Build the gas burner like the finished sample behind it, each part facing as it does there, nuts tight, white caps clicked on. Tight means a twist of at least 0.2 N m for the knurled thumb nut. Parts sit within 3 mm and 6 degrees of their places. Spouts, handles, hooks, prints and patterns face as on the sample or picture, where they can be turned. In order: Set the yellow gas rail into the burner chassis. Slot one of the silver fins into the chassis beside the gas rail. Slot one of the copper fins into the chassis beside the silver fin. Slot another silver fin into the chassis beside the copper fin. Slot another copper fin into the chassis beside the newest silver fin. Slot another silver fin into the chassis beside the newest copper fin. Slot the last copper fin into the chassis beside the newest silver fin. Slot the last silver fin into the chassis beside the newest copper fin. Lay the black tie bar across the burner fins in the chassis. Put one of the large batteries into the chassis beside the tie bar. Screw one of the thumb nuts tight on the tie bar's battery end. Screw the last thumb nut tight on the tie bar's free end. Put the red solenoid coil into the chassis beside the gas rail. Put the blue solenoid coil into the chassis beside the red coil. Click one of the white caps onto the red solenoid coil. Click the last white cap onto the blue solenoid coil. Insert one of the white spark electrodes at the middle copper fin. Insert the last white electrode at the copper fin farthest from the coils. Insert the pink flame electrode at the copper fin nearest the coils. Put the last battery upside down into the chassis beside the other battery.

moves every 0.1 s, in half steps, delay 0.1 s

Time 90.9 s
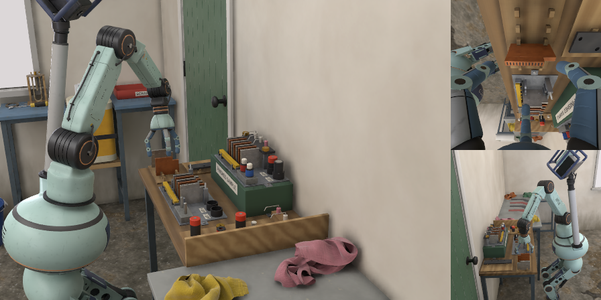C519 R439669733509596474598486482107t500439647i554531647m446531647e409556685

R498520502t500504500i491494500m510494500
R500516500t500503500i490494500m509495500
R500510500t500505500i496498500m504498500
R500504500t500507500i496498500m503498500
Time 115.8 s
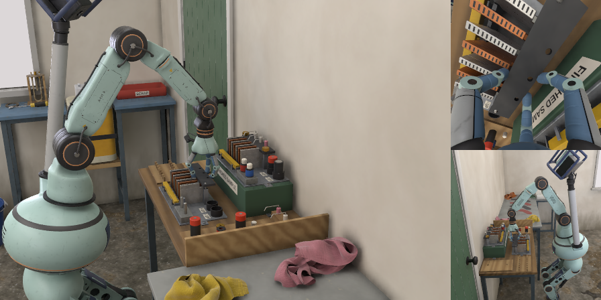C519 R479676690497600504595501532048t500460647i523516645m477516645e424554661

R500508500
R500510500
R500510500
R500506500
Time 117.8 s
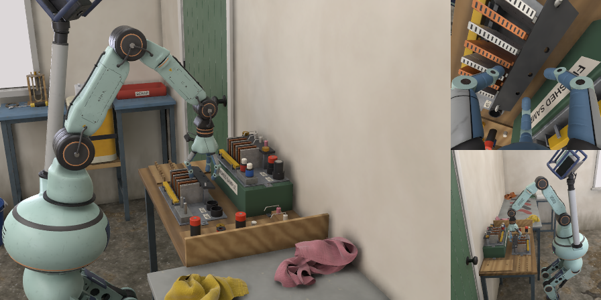C519 R479674690497600505595501532073t500451646i537522646m463522646e423553660

Rt500504500
hold
R500498498t500505500i496497500m504497500
R500486490500496500500t500505500
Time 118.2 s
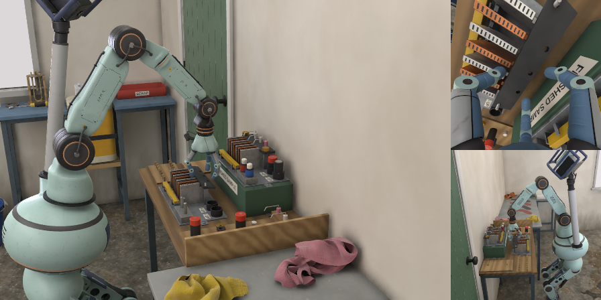C519 R479674690497600505595501532073t500455647i538522646m461523647e423553660

R498472474500490500500t500505500m504497500
R497468441500478500500t500505500i496498500m504497500
R494472413500468498500t500505500i496498500m504498500
R494480393500460498500t500503499i496498499m505498499
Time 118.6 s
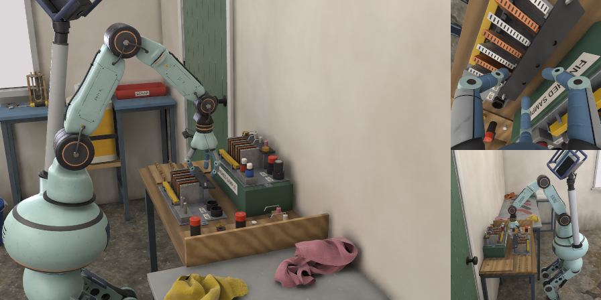C519 R479669683497600504591501541062t500461647i534519646m466519647e419550657

R493486381500456498500t500502500i498499500m502499500
R492492377499454496500t500505499i495497499m506497499
R492496377497452497500t500499500i501500500m500500501
R492498377496452499500t500499500i501501500m499501500
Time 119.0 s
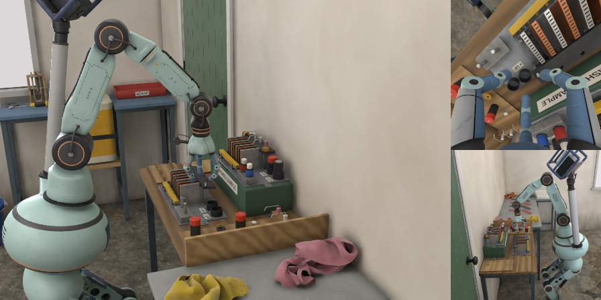C519 R478665658498600504574498568053t500465646i530517646m470517646e413546649

R494502376496454499500i502501501
R494506376498454498500
R494510382498456498500
R494516395495460497500
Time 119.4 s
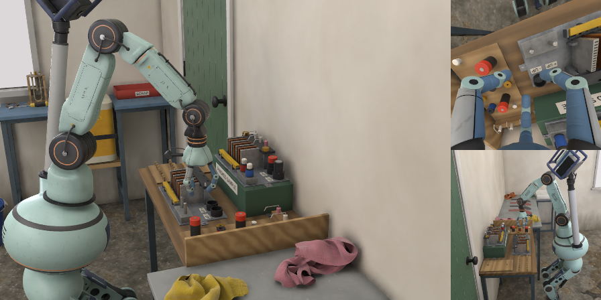C519 R476665631499600503545498589055t500464646i531518646m470518646e413546643

R496522413496466499500
R496528439498478500500
R497532462498486498500
R500524482
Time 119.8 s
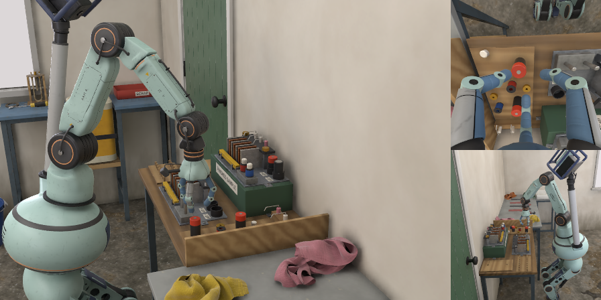C519 R475670612499600501522499598055t500464646i531518647m469518646e418548637

R501514496
hold
hold
hold
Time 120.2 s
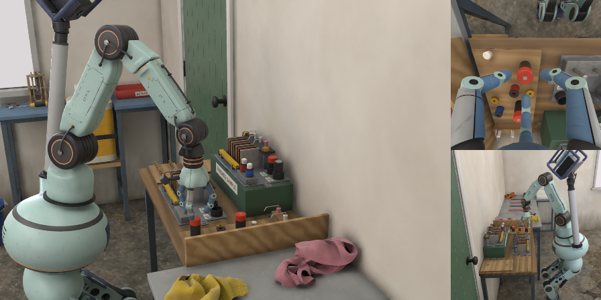C519 R475673609500600500519500598055t500464646i531518647m469518646e420549636

R500512498t500504500i496498500m504497500
R500526498
R500530500t500504500i496498500
R500528500498500498500t500504500i496498500m504498500
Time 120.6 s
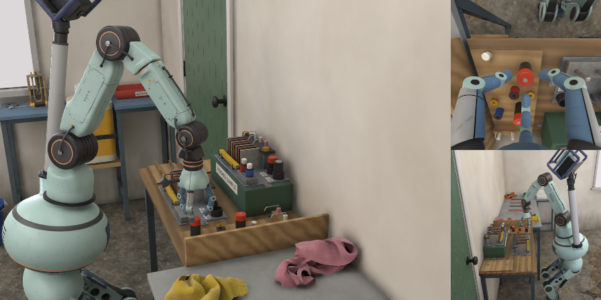C519 R475676609500600500519500598049t500467646i528516647m472516646e422550635

R500522500t500504500i496498500m504498500
R498514500500500500500t500504500i496498500m504498500
Rt500504500i496497500m504498500
R500502500t500504500i496497500m504498500
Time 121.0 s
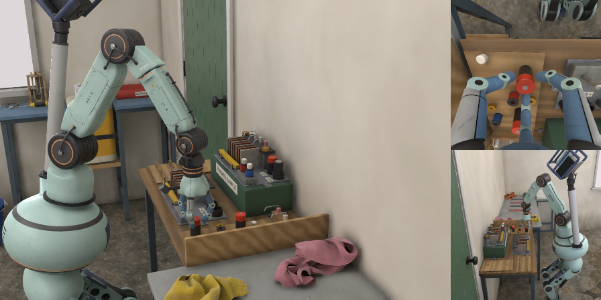C519 R475681609500600499519501598039t500472646i524514647m476514646e425552634

Rt500504500i496497500m504498500
Rt500504500i496498500m504498500
Rt500501500i495498500m499500500
Ri499500500m501499500
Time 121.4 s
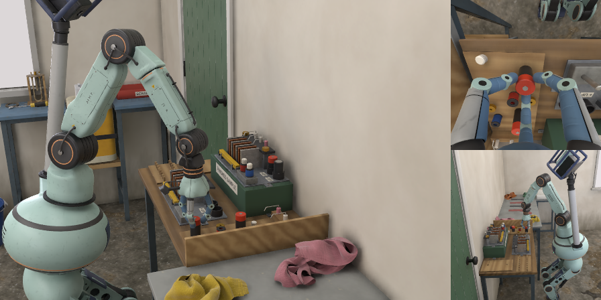C519 R475681609500600499519500598030t500476646i520511647m480512647e425552634

Rt500503499i495497498m505496498
Rt500505498i495497497m508496497
R500496500m507497497
R501480504500498500500
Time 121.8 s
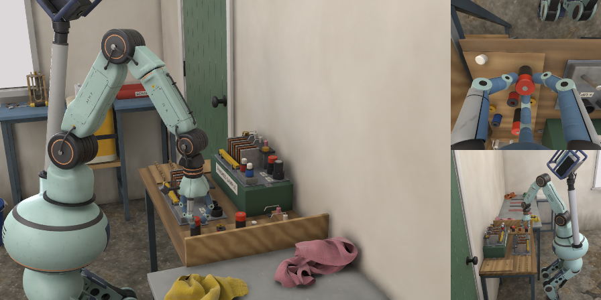C519 R475681609500600499519500598029t500477646i518510647m480511647e425552634

R503464512500496500500i495497498
R509454539500488500500m505496498
R518454570500478500500
R524462597500470500500i493496497m506496497
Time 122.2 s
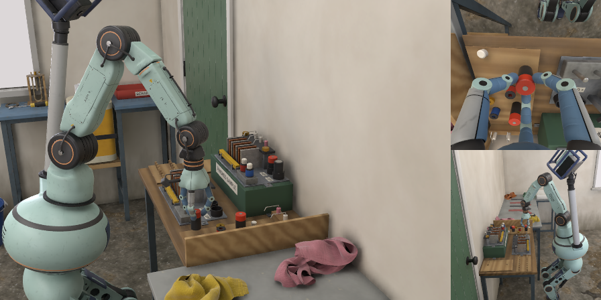C519 R476675613500600499515500599028t500477646i519510646m481512646e421549637

R528472613500466500500t500505498m508495497
R529482618502462500500t500506498i493496497
R530490620502462500500
R524502605502468500500
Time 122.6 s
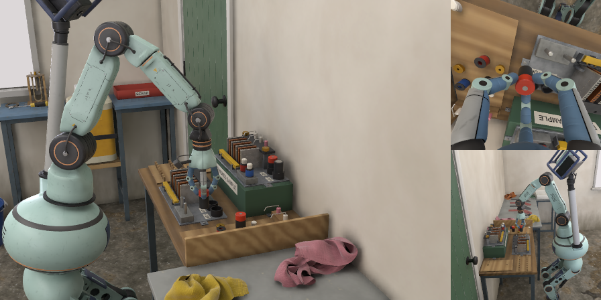C519 R482668637501600499489501599028t500477646i518510646m481511646e417548645

R521514590502472500500
R516526560502482500500
R510532533502490500500
R503524514
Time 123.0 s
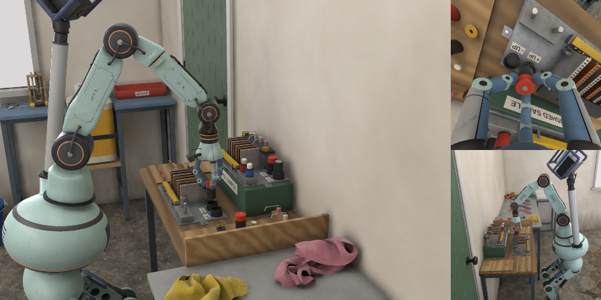C519 R486671656501600499469501595028t500477646i518510646m481511647e422550650

R499512504
R500504500
hold
hold
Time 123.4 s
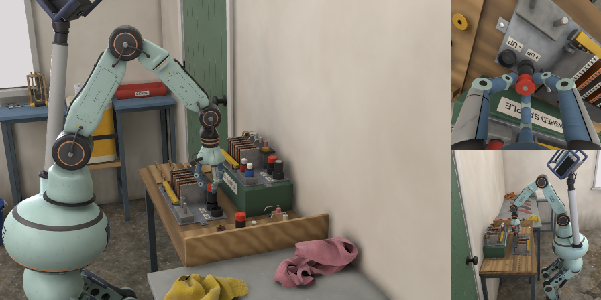C519 R487674658501600500468500595028t500477646i518510646m481511647e424552651

hold
R498502500
R498506500
R500510500
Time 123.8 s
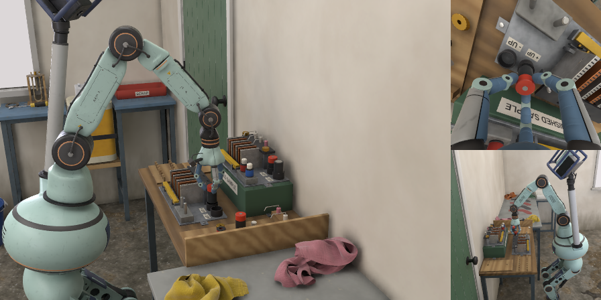C519 R487675658501600500468500595028t500477646i518510646m481511647e424552651

R500510500
R500510500
R500510500
R500510500
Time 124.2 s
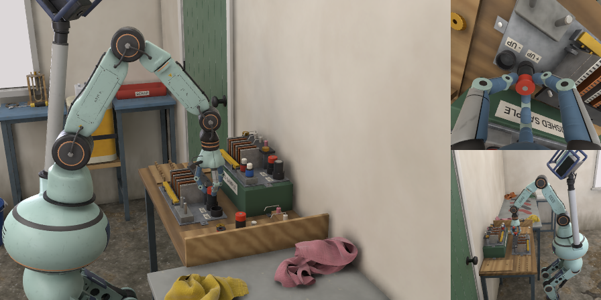C519 R487677658501600500468500595028t500477646i518510646m481511647e426553651

R500510500
R500510500
R500510500
R500510500
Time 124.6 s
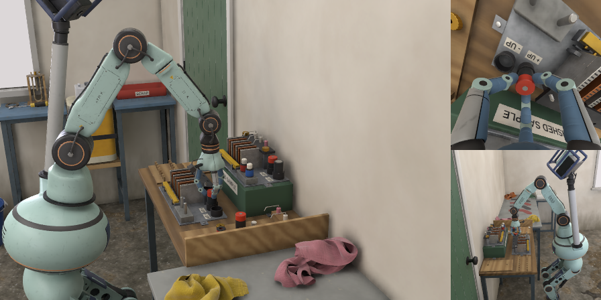C519 R487680658501600500468500595028t500477646i518510646m481511647e427554651

R498512500
R498510500
R500508500
hold
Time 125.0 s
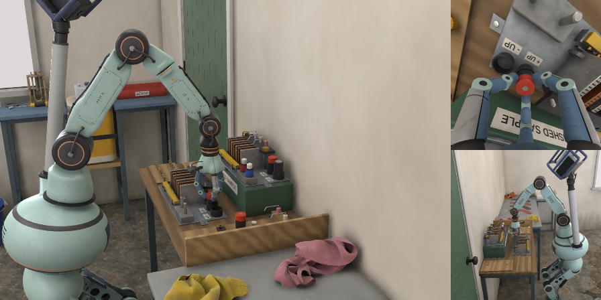C519 R486682658501600500468500595028t500477646i518510646m481511646e429555652

R500498500
hold
hold
R500500500
hold
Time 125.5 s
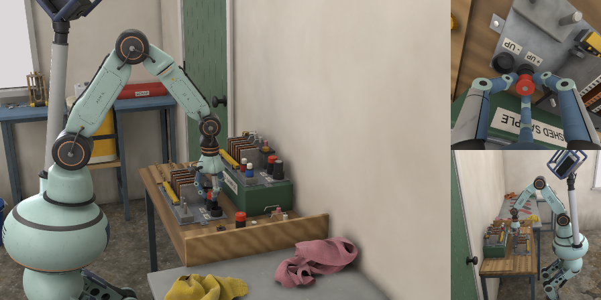C519 R486682658501600500468500595028t500477646i518510646m481511647e428555652

hold
Rt500504499i495496498m506496498
R500498500t500501499i498499499m502499499
R500496500t500499500i501501500m499501500
R500492500t500497500i503502500m497502500
R500476500t500495500i504503500m496502500
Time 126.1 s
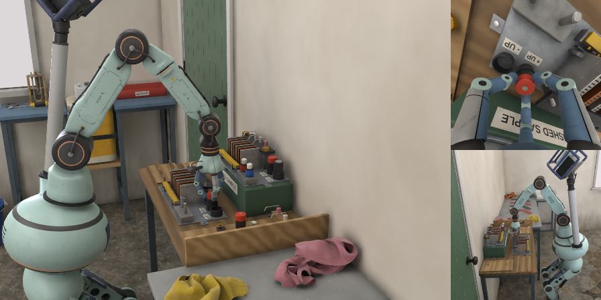C519 R486682658501600500468500595030t500476646i519510647m480512647e428554652

R502462498500498500500t500492500i508505500m493504500
R504458483500494500500t500495500
R508462463500490500500
R513480431500482500500
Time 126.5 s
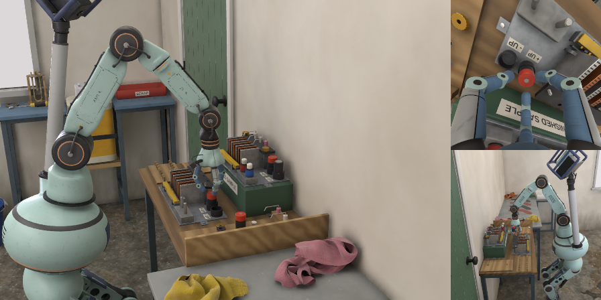C519 R487675657501600500466500594045t500468646i526515647m474515647e424552650

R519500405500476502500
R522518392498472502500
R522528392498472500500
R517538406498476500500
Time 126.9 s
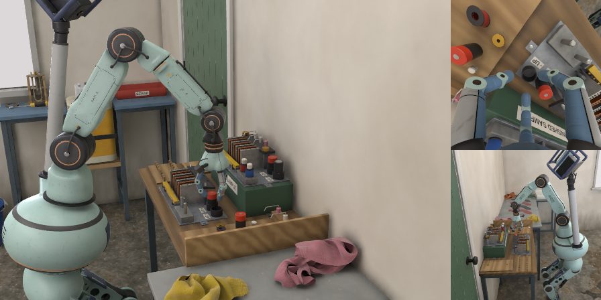C519 R491673638500600500450500587048t500468646i528516647m472516647e426553644

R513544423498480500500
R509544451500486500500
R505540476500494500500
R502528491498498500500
